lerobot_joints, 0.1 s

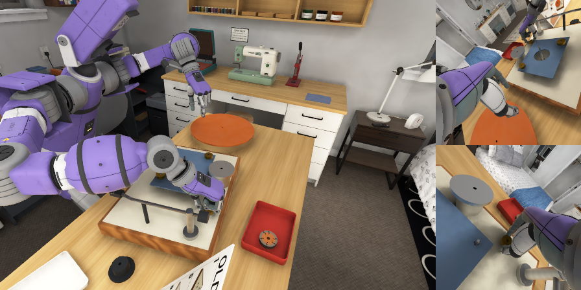R joints 121 56 -88 90 76 -57 23, 628 -255 932, 0 0 -100, 97 26 0, 11, tips 15 28 124, 15 65 125, 6 43 71, -10 40 63. L joints 141 50 -89 119 87 -68 38, 486 79 1052, 0 0 -100, -81 58 0, 32, tips 16 -14 124, 15 -79 126, 6 -44 74, -10 -40 66. Torso joints 360. Base. Camera 741 -649 1423, -19 80 -56, 97 25 3
{"right_j1.pos": 120.8, "right_j2.pos": 55.8, "right_j3.pos": -88.3, "right_j4.pos": 90.2, "right_j5.pos": 75.9, "right_j6.pos": -56.8, "right_j7.pos": 23.5, "right_grip.pos": 12, "right_thumb_x.pos": 15.2, "right_thumb_y.pos": 28.2, "right_thumb_z.pos": 124.2, "right_index_x.pos": 15.5, "right_index_y.pos": 65.2, "right_index_z.pos": 125.2, "right_middle_x.pos": 6.1, "right_middle_y.pos": 43.5, "right_middle_z.pos": 71.1, "right_ring_x.pos": -10.2, "right_ring_y.pos": 40.4, "right_ring_z.pos": 62.8, "left_j1.pos": 140.9, "left_j2.pos": 49.7, "left_j3.pos": -88.8, "left_j4.pos": 119.1, "left_j5.pos": 86.7, "left_j6.pos": -67.7, "left_j7.pos": 38.4, "left_grip.pos": 34, "left_thumb_x.pos": 15.5, "left_thumb_y.pos": -13.7, "left_thumb_z.pos": 124.5, "left_index_x.pos": 15.5, "left_index_y.pos": -78.9, "left_index_z.pos": 125.7, "left_middle_x.pos": 6.0, "left_middle_y.pos": -43.5, "left_middle_z.pos": 74.0, "left_ring_x.pos": -9.9, "left_ring_y.pos": -40.0, "left_ring_z.pos": 65.8, "t1.pos": 359.8, "forward.pos": 0.0, "left.pos": 0.0, "turn_left.pos": 0.0}

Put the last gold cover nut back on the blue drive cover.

{"right_j1.pos": 123.0, "right_j2.pos": 55.7, "right_j3.pos": -86.8, "right_j4.pos": 90.1, "right_j5.pos": 77.5, "right_j6.pos": -60.0, "right_j7.pos": 22.7, "right_grip.pos": 0, "right_thumb_x.pos": 16.0, "right_thumb_y.pos": 39.0, "right_thumb_z.pos": 121.5, "right_index_x.pos": 16.7, "right_index_y.pos": 55.1, "right_index_z.pos": 122.2, "right_middle_x.pos": 6.0, "right_middle_y.pos": 43.5, "right_middle_z.pos": 68.9, "right_ring_x.pos": -10.2, "right_ring_y.pos": 40.4, "right_ring_z.pos": 60.5, "left_j1.pos": 140.9, "left_j2.pos": 49.7, "left_j3.pos": -88.8, "left_j4.pos": 119.1, "left_j5.pos": 86.7, "left_j6.pos": -67.7, "left_j7.pos": 38.4, "left_grip.pos": 34, "left_thumb_x.pos": 16.2, "left_thumb_y.pos": -13.8, "left_thumb_z.pos": 124.4, "left_index_x.pos": 15.5, "left_index_y.pos": -78.7, "left_index_z.pos": 125.7, "left_middle_x.pos": 5.8, "left_middle_y.pos": -43.6, "left_middle_z.pos": 73.7, "left_ring_x.pos": -9.9, "left_ring_y.pos": -40.2, "left_ring_z.pos": 65.5, "t1.pos": 359.8, "forward.pos": 0.0, "left.pos": 0.0, "turn_left.pos": 0.0}
